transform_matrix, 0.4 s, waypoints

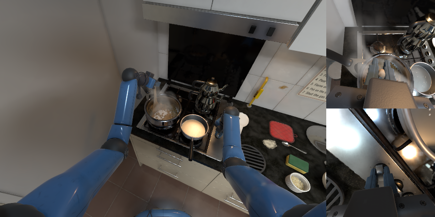R 580 -358 87, 0 0 -100, 82 57 0, 16. L 755 37 367, 58 -48 -66, -64 -77 0, 14. Base. Head 0 50. Camera 107 0 911, 64 0 -77, 0 -100 0
right matrix: -0.573 0.819 0.001 0.580 0.819 0.573 0.000 -0.358 -0.001 0.001 -1.000 0.087; gripper: 0.016
left matrix: 0.509 -0.636 0.580 0.755 -0.417 -0.772 -0.480 0.037 0.753 0.003 -0.658 0.367; gripper: 0.014
base: 0.000 0.000 0.000
head: 0.001 0.872

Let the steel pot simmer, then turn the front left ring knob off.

right matrix: -0.572 0.820 0.006 0.581 0.820 0.572 0.001 -0.358 -0.002 0.005 -1.000 0.087; gripper: 0.000
left matrix: 0.508 -0.636 0.581 0.742 -0.420 -0.772 -0.477 0.043 0.752 -0.001 -0.659 0.367; gripper: 0.000
head: 0.004 0.871
